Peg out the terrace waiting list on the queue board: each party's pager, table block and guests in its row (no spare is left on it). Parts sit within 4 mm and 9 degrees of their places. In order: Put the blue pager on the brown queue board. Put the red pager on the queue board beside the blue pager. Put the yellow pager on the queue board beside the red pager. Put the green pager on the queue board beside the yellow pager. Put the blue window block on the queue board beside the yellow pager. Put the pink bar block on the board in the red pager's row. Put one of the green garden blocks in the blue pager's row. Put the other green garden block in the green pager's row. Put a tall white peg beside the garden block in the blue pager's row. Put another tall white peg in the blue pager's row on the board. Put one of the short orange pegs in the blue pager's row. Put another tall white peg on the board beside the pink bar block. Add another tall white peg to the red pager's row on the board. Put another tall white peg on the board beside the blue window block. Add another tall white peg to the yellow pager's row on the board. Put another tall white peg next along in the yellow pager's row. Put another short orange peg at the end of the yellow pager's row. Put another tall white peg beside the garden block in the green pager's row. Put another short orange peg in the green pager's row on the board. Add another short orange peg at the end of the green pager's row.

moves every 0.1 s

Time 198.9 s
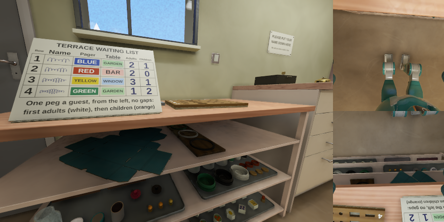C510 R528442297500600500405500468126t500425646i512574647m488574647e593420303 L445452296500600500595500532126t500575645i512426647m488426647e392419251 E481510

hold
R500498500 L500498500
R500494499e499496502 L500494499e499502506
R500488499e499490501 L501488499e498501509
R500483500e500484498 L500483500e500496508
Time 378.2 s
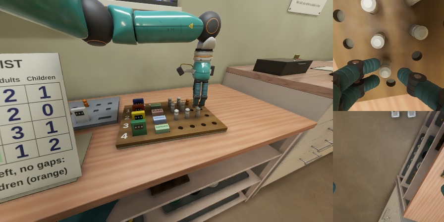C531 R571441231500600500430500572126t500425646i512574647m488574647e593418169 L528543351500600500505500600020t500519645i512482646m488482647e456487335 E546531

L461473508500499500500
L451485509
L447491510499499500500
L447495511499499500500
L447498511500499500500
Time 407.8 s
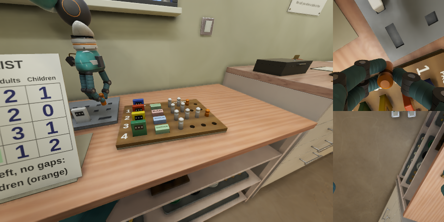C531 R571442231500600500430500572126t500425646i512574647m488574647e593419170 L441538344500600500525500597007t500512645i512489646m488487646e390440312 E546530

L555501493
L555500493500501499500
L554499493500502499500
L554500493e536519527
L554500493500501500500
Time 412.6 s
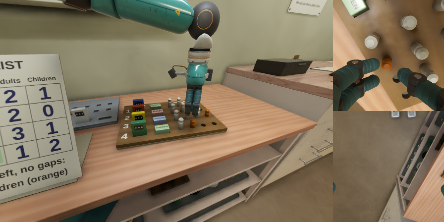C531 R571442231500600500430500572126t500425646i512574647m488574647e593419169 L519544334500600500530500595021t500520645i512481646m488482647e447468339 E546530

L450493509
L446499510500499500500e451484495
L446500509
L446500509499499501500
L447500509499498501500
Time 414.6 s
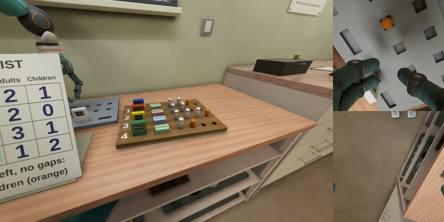C531 R571441231500600500430500572126t500425646i512574647m488574647e594419170 L404542354500600500522500598021t500520645i512481646m488482647e384435302 E546531

L460513507
L479519503500500501500
L493517501
hold
L499501500
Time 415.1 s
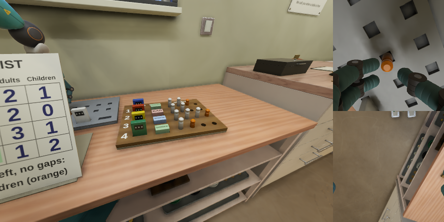C531 R571441231500600500430500572126t500425646i512574647m488574647e594419169 L392549355500600500521500598021t500520645i512481646m488482647e385437305 E546530

L500500500
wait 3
L501500500
hold
L501500500
hold
hold
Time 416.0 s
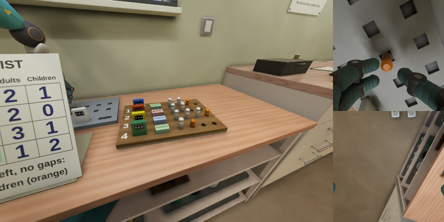C531 R571441231500600500430500572126t500425646i512574647m488574647e594419170 L393549356500600500521500598021t500520645i512481646m488482647e385437305 E546530

L499506500
L499513501
L499518501
L499518501
L500514500
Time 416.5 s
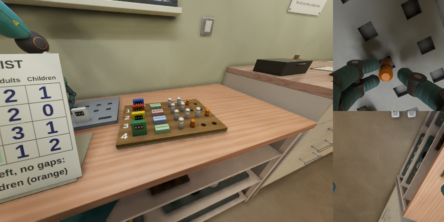C531 R571441231500600500430500572126t500425646i512574647m488574647e594419170 L392556356500600500521500598021t500520645i512481646m488482647e387441309 E546530

L500508500
L499503500
L500501500
hold
hold
Lt500496500i500504500m500504500
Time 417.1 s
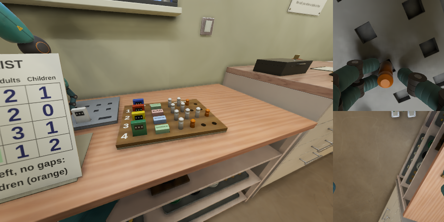C531 R571441231500600500430500572126t500425646i512574647m488574647e594419170 L392558356500600500521500598021t500520645i512481646m488482647e388442310 E546530

Lm500505500
Lt500496500i500504500m500505500
Lt500496500i500505500m500505500
Lt500496500m500504500
Lt500499500i500501500m500502500
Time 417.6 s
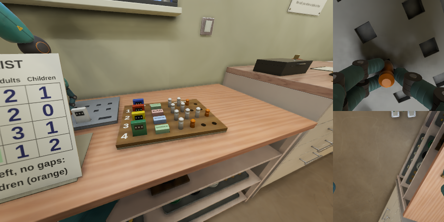C531 R571441231500600500430500572126t500425646i512574647m488574647e594419170 L392558356500600500521500598010t500514645i512487647m488487647e388442310 E546530

Lt500495498i500503499m500504498
Lt500492496i500506497m500507497
L500499500t500491496m500507497
L500491500t500490496i500507497m500508497
L503481500
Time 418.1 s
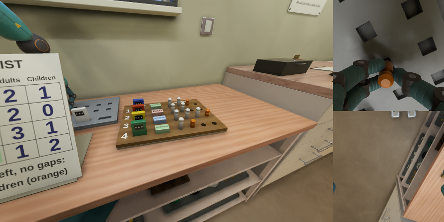C531 R571441231500600500430500572126t500425646i512574647m488574647e594419169 L392555356500600500521500598007t500513645i512488646m488488646e387441309 E546530

L513471498m500509497
L526466496i500507497
L538470494500501500500t500490496e494490486
L546479494
L551486494
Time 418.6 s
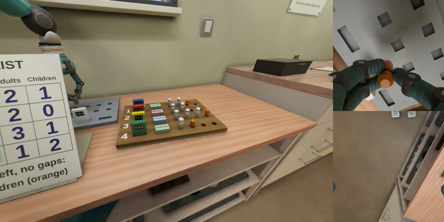C531 R571442231500600500430500572126t500425646i512574647m488574647e593419170 L411541354499600500523500597007t500513645i512488646m488489646e385435303 E546530

L552490493499501499500
L553493493
L553496493
L553498492500501500500
L553498492
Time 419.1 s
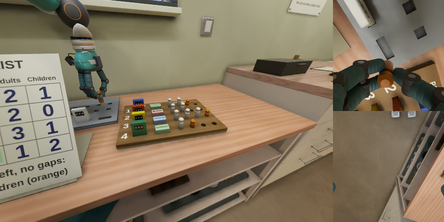C531 R571442231500600500430500572126t500425646i512574647m488574647e593419170 L439538349500600500524500597007t500512645i512488646m488489646e389439310 E546530

L554499493500501499500
L553500493
L553500492499501499500
L553500492499502500500
L553500493500502500500
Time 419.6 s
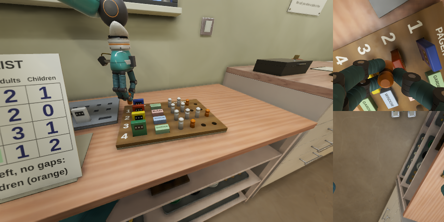C531 R571442231500600500430500572126t500425646i512574647m488574647e593419170 L468538345500600500527501596007t500512645i512488646m488489646e401450324 E546530

L553500493e536517524
L553500492500501499500e540515522
L552500492
L552502492500501500500
L553501493
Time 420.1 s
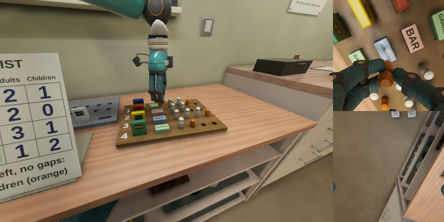C531 R571441231500600500430500572126t500425646i512574647m488574647e594419170 L497538341500600500529500596007t500512645i512488646m488489646e423459336 E546531

L552503493500501500500
L552505492
L552508492500501500500
L550512493
L546519494501501499500e546514496
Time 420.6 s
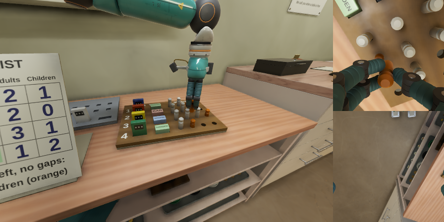C531 R571441231500600500430500572126t500425646i512574647m488574647e594419170 L524543338500600499530501595007t500512645i512488646m488489646e450468339 E546531

L539525494
L525525496500501500500
L511523498i500507498m500510496
L503512500
hold
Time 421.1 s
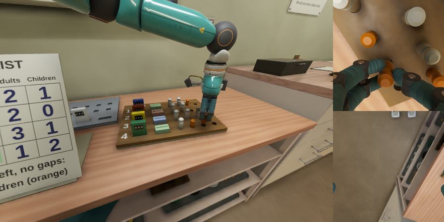C531 R571442231500600500430500572126t500425646i512574647m488574647e593419169 L534553336500600500531501595007t500512645i512488646m488489646e463475336 E546531

L500500500
hold
hold
L500502500
L501503499
L501505499
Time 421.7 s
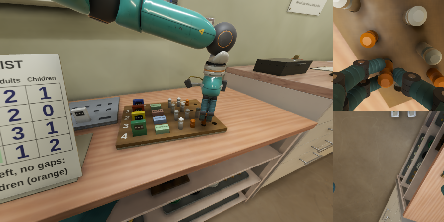C531 R571442231500600500430500572126t500425646i512574647m488574647e593419169 L534554336500600500531500595007t500512645i512488646m488489646e463476336 E546530

L500505500
L499505500
L500505500
L500505500
L500505500
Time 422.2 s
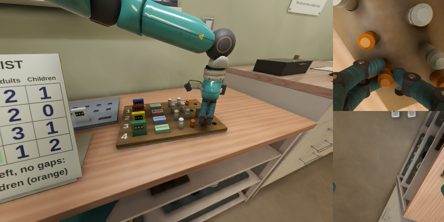C531 R571442231500600500430500572126t500425646i512574647m488574647e593419169 L534557336500600500531500595007t500512645i512488646m488489646e464477336 E546530

L500506500
L500506500
hold
hold
hold
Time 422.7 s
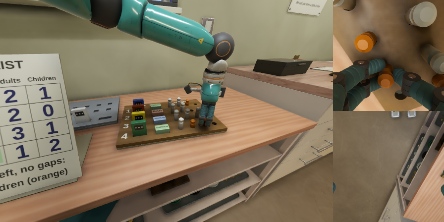C531 R571442231500600500430500572126t500425646i512574647m488574647e593419169 L534559336500600500531500595007t500513645i512488646m488489646e464478336 E546530

hold
Lt500493497i500505498m500507497
Lt500498499i500502499m500502499
Lt500501500i500499500m500499500
Lt500502500i500498500m500498500
Lt500503500i500496500m500497500
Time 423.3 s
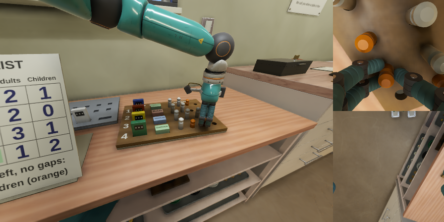C531 R571442231500600500430500572126t500425646i512574647m488574647e593419169 L534559336500600500531500595011t500515645i512487646m488487646e464478336 E546530

Lt500504500i500496500m500496500
Li500496500m500496500
Lm500496500
L500499500
L500494500t500501500
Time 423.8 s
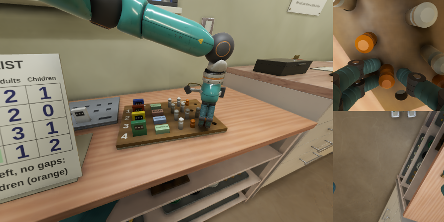C531 R571442231500600500430500572126t500425646i512574647m488574647e593419169 L534558336500600500531500595019t500518645i512482646m488482646e464478336 E546530

L501488500
L501480500
L500474500
L500477500i500499500
L499485500
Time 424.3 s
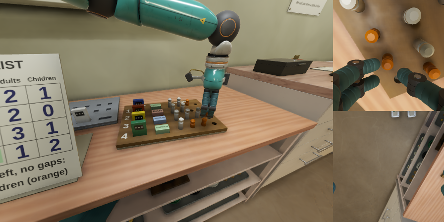C531 R571442231500600500430500572126t500425646i512574647m488574647e593419169 L534548336500600500531500595020t500519645i512482646m488482646e462473336 E546530

L500492500
hold
L500500500
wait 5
L499500500
hold
hold
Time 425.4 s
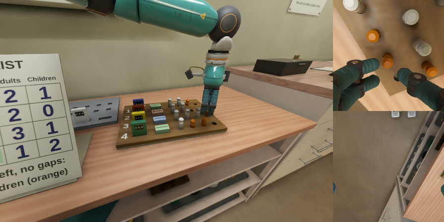C531 R571442231500600500430500572126t500425646i512574647m488574647e593419169 L534546336500600500531500595020t500519645i512481646m488482646e462472337 E546530

hold
L500492500t500510500i500491500m500491500
L499483500t500518500i500483500m500482500
L492473499t500525500i500476500m500475500
L483469498t500527500i500473500m500473500
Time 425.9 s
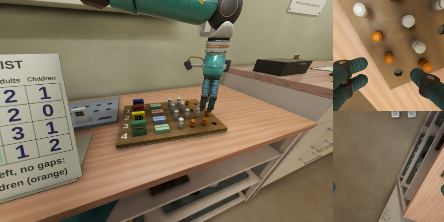C531 R571442231500600500430500572126t500425646i512574647m488574647e593419169 L531538336500600500531500595060t500539645i512463647m488463647e460468337 E546531

L471470497t500524500i500472500m500472500
L462475495t500527500i500472500m500474500
L457478495t500523500i500480500m500476499
L456480494t500514500i500489500
L457482494i500493499
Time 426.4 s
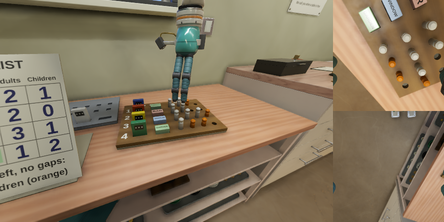C531 R571442231500600500430500572126t500425646i512574647m488574647e593419169 L510525333500600500531500595126t500573646i512430647m488427646e439459338 E546530

L460484495t500504500
L470487496t500502500i500497500
L481491497
L491496499
hold
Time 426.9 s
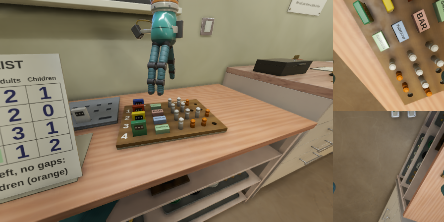C531 R571442231500600500430500572126t500425646i512574647m488574647e593419169 L498520331500600500531500595126t500575646i512426647m488426646e425454335 E546530

L500500500
hold
hold
hold
hold
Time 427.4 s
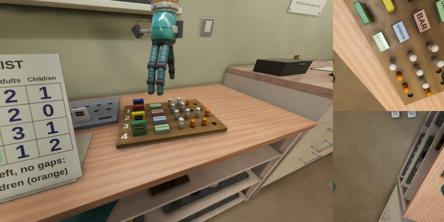C531 R571442231500600500430500572126t500425646i512574647m488574647e593419169 L498520331500600500531500595126t500575646i512426647m488426646e425454335 E546530

hold
hold
hold
hold
hold
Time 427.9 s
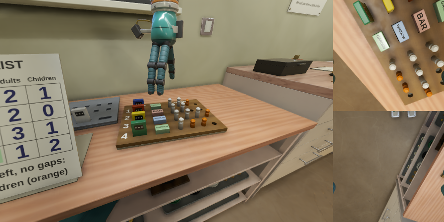C531 R571442231500600500430500572126t500425646i512574647m488574647e593419169 L498520331500600500531500595126t500575646i512426647m488426646e425454335 E546530

hold
hold
hold
hold
hold
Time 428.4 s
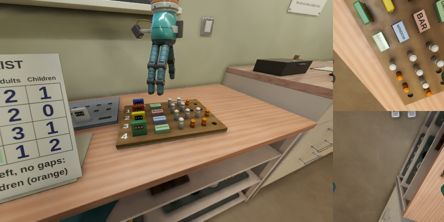C531 R571442231500600500430500572126t500425646i512574647m488574647e593419169 L498520331500600500531500595126t500575646i512426647m488426646e425454335 E546530

done
